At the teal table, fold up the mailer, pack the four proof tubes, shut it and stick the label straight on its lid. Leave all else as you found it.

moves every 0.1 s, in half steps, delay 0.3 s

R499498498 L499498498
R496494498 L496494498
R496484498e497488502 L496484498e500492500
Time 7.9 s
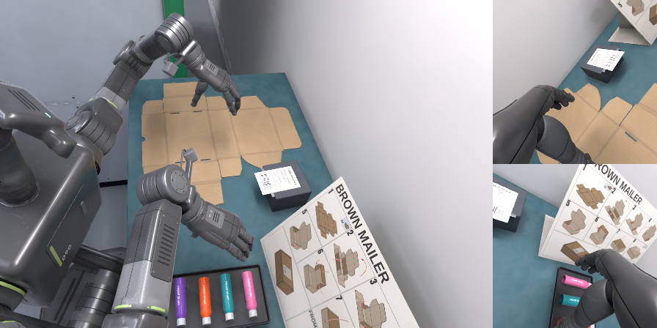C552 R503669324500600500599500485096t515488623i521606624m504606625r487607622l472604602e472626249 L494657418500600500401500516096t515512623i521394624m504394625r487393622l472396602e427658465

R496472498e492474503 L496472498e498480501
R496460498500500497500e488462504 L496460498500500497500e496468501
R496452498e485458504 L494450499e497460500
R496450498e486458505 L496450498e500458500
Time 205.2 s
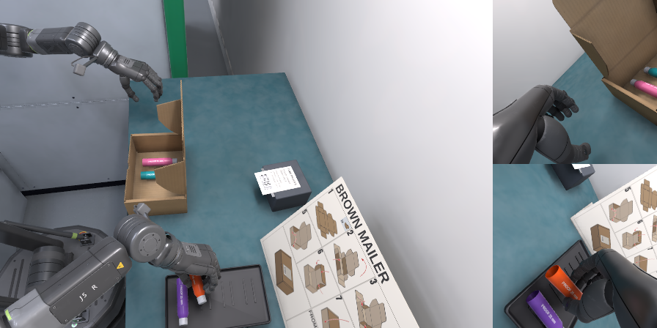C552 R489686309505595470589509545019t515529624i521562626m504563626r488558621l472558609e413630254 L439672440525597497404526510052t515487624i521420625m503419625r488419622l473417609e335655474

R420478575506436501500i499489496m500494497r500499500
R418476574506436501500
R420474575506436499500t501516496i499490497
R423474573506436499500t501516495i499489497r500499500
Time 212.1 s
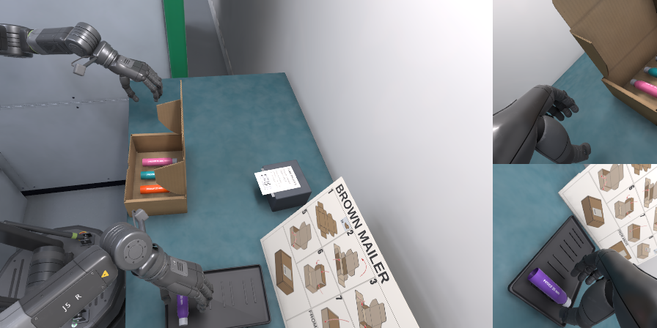C552 R485687298495595468598511518051t514514625i521580626m504580625r488581621l473583609e410632250 L439672440525597497404525510052t515487624i521420625m503419625r488419622l473417609e335655474

R496560501500506500500t500514500i500486500m500488500r500488500l500489500
R496552501t500513499i500486499m500487499r500488500l500490500
R494532501t500505499i500492499m500494499r500490500l500489500
Rt500500499i500498500m500495500r500495500l500495500
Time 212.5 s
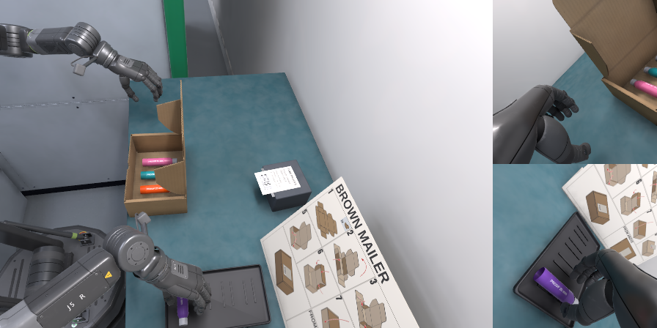C552 R484692298495595468598511516039t515520625i521574626m504575626r488576621l473579610e410633251 L439672440525597497404525510052t515487624i521420625m503419625r488419622l473417609e335655474

Rt501507498i500496499m501500500r500494500l500494500
R496504499t502521494i500489497m500497499l500495500
Rt504532488i499483494m500494497
Rt504534486i499481493m500492497r500496498
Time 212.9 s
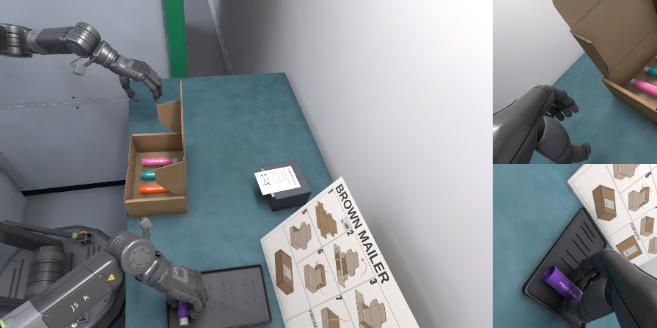C552 R484699298495595468598510514022t514527624i521564626m504564625r488562621l473566610e410636252 L439672440525597497404526510052t515487624i521420625m503419625r488419622l473417609e335655474

Rt504531487m501491497r500495498l500498500
Rt504529488m501492497
Rt504526490i500482494r501496499
R498496500t503523492i500485495m500494498r501497499
R500482500t503521493i500486496
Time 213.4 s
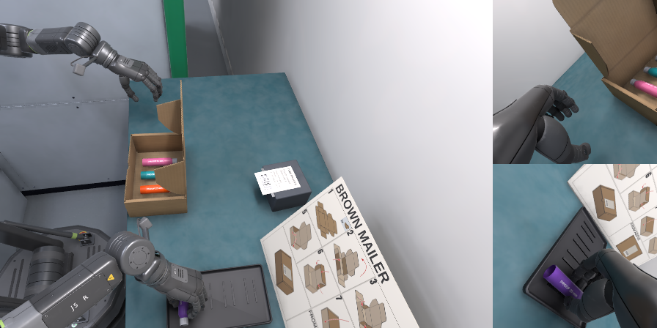C552 R484699298495595468598510515017t514531624i520563626m504564625r487559621l473560610e409636252 L439672440525597497404526510052t515487624i521420625m503419625r488419622l473417609e335655474

R502462500t502519494i500487496m500495498
R504440499t502517494i499488496r500498499
R504442499t501516495i499488496m500496498r500499500
R502466500t501515495
Rt501517495
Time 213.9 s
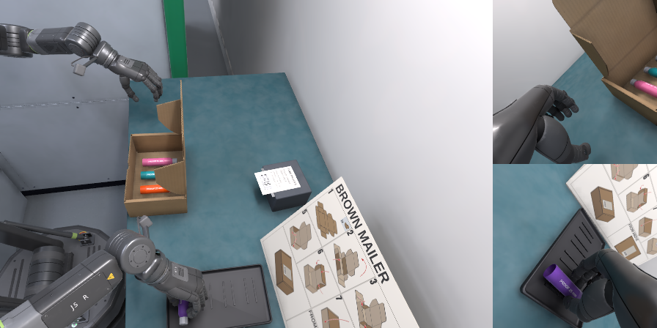C552 R484696298494595468598511515018t515531624i521564626m504563625r488559621l473559610e410634252 L440672440525597497404525510052t515487624i521420625m503419625r488419622l473417609e335655474

Rt501518495i500487496
Rt501520494i500486496m500495499r500498499
hold
Rt501519494i499487496
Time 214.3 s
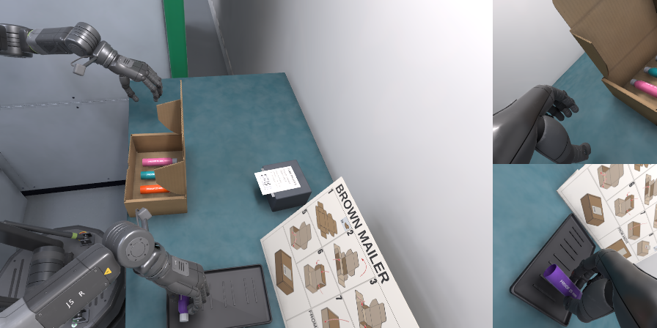C552 R485688298495595468598511515018t515530624i521563626m504563625r488558621l473559610e410632251 L439672440525597497404526510052t515487624i521420625m503419625r488419622l473417609e335655474

R498498502t501518494r500499500
Rt501516495i499488496m501496498
Rt501515495i499489496
Rt501514496
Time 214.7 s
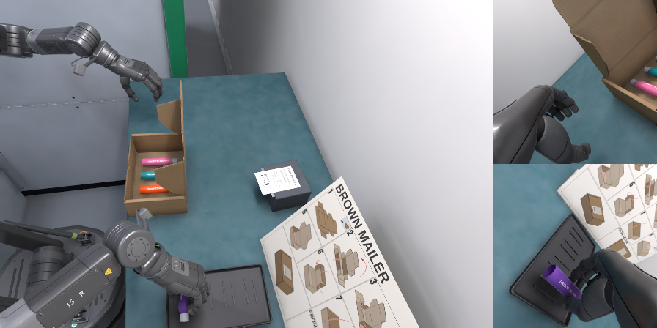C552 R485689298494595468598511515018t515530624i522563626m504563625r488558621l473559610e411632251 L439672440525597497404525510052t515487624i521420625m503419625r488419622l473417609e335655474

Ri499490497m500497499
Rt501518495i499489497m500496499r500498499
R495496505500496500500t501519494i499488496m500496498
R471490530502476498500
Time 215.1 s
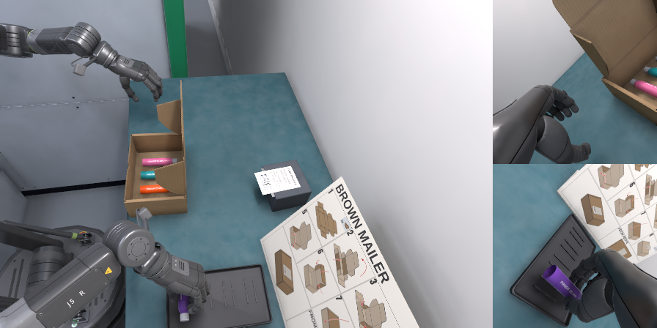C552 R485689298495595468598511515018t515529624i521563626m504563625r488558621l473559610e411632251 L439672440525597497404525510052t515487624i521420625m503419625r488419622l473417609e335655474

R442480557504452499500t501517495
R427476572506440499500
R424474574506436499500t501518494e483482474
R426476576506436499500e486484479
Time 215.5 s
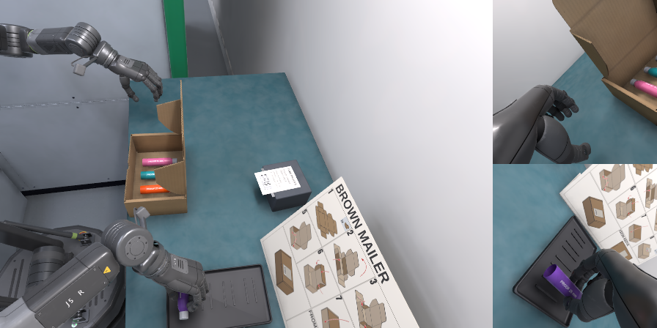C552 R484688301497595469597510521018t515530624i520563626m504563625r487558621l473559610e410632251 L440672440525597497404525510052t515487624i521420625m503419625r488419622l473417609e335655474

R428474574506436499500e491484484
R435476574506436499500e496488491
R441476573506438499500t501519494i500487496e502492498
R447476572506438499500e511492506
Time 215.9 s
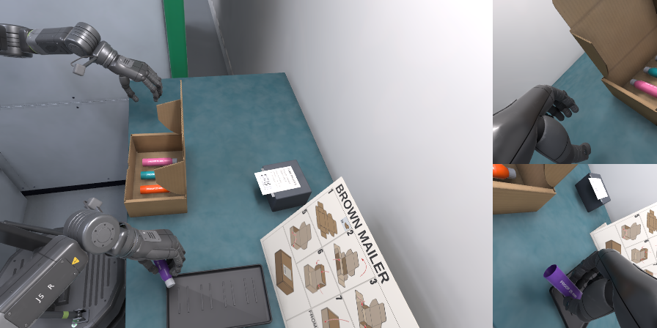C552 R470683315510596474580508560018t515530624i520563626m504563625r487558621l473559610e406629245 L439672440525597497404525510052t515487624i521420625m503419625r488419622l473417609e335655474

R449478573506436499500
R453478574506436499500
R457478575504436499500
R461480575504440499500
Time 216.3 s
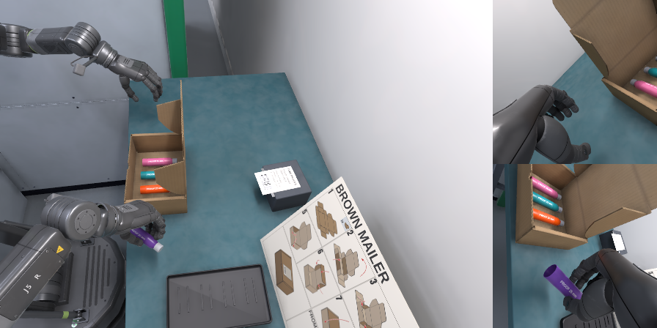C552 R459679329520596483552505586018t515530624i521563626m504563625r487558621l473559610e407627245 L439672440525597497404526510052t515487624i521420625m503419625r488419622l473417609e335655474

R466482579502446500500
R481490586498462500500
R498500592493478496500
R521514582490492492500
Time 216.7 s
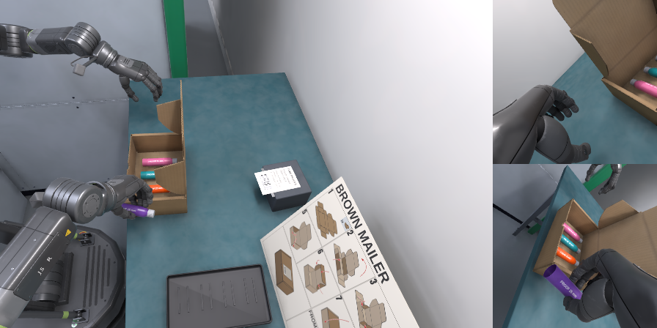C552 R450675344526597496509502600018t515530624i521563626m504563625r487558621l473559610e412627250 L439672440525597497404525510052t515487624i521420625m503419625r488419622l473417609e335655474

R539526564488498487500
R548546533488500487500
R545562510490498488500
R531576497496500491500e496524518
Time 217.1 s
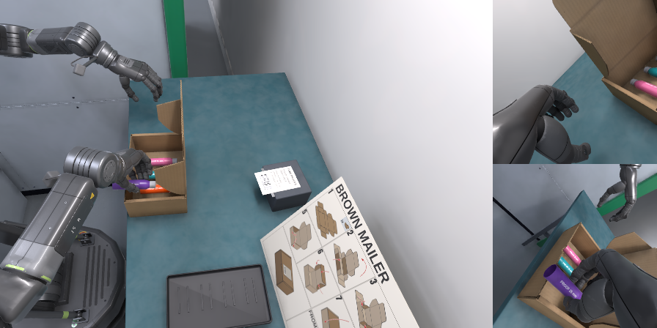C552 R449675364528596499485506599018t515530624i521563626m504563625r487558621l473559610e422630266 L439672440525597497404525510052t515487624i521420625m503419625r488419622l473417609e335655474

R513580495499500494500
R503570497
R498552498
R498528500
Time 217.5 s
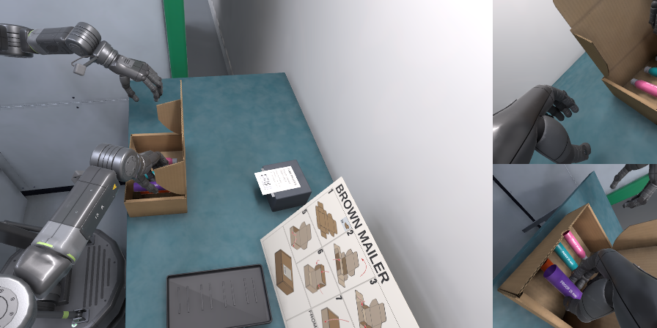C552 R458687368535593492485514598018t515530624i521563626m504563625r487558621l473559610e424633275 L440672440525597497404525510052t515487624i521420625m503419625r488419622l473417609e335655474

hold
hold
hold
hold
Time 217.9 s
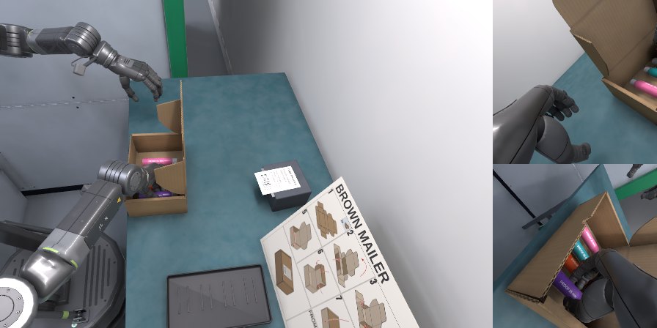C552 R458697369537593493486513598018t515530624i521563626m504562624r488557621l473559610e422638276 L439672440525597497404526510052t515487624i521420625m503419625r488419622l473417609e335655474

Rt500513496i500491497m500498499r500499500
Rt500504499i500497499m500499500r500499500
R499498496t500499500i500501500m500501500r500501500l500501500
Rt500499500i500501500m500501500r500502500l500502500
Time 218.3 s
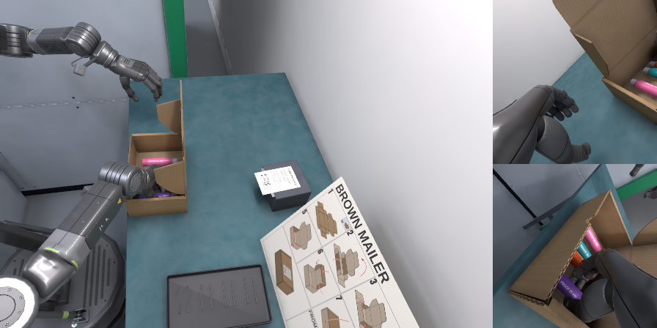C552 R458699368537593493486513598018t515530624i521563626m504563624r487558621l473559610e422638276 L439672440525597497404525510052t515487624i521420625m503419625r488419622l473417609e335655474

Rt500499500i500502500m500502500r500503500l500503500
Rt500498500i500503500m500503500r500503500l500503500
Rt501494500i500508500m500506500r500508500l500508500
Rt501492499i500511499m500507500r500512500l500509500
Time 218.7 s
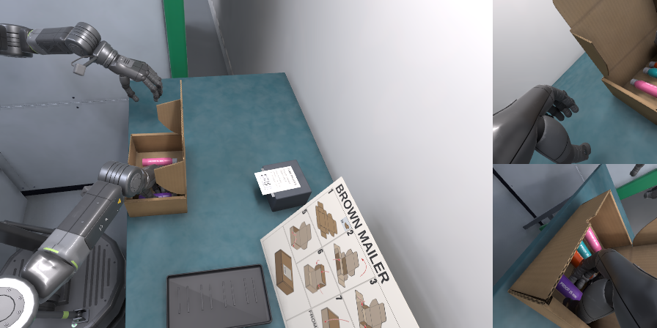C552 R458699368537593493486513598022t514527625i521564626m504564625r487559621l473560610e422638276 L439672440525597497404525510052t515487624i521420625m503419625r488419622l473417609e335655474

Rt501492499i500511499l501509500
Rt500494500i500508500r500506500l500508500
R498498498
Rt500501500
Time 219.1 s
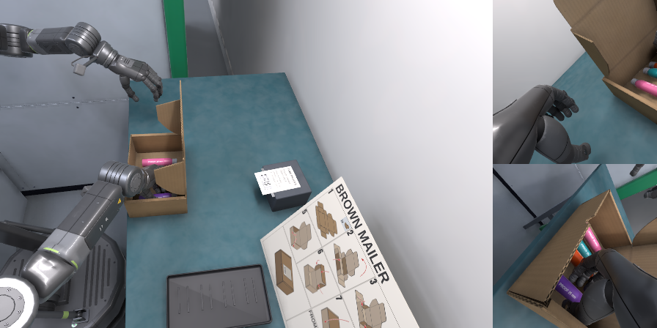C552 R458699368537593492486514598032t515523624i521570625m504570625r487567621l472568610e422638276 L439672440525597497404525510052t515487624i521420625m503419625r488419622l473417609e335655474

R499498496t500509499i500499500m500499500
Rt501515498i500495500m500497500
R499492496t501519496i500491499m500496499
R498470502t500495501i500498500m500501500
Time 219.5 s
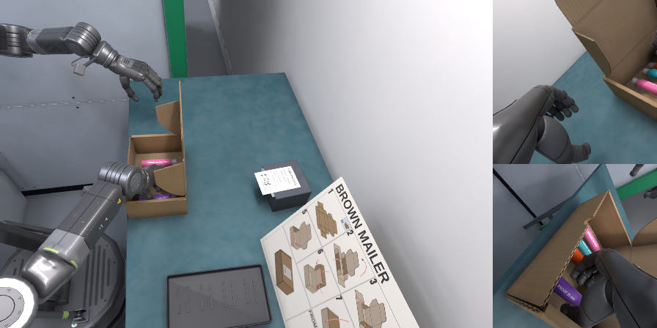C552 R458698368537593492486514598041t515518624i521576625m504573625r487573621l472576610e422638276 L439672440525597497404526510052t515487624i521420625m503419625r488419622l473417609e335655474

R497450503
R497460503t499486503i500503501m500503501
Rt500495501
Rt500499500
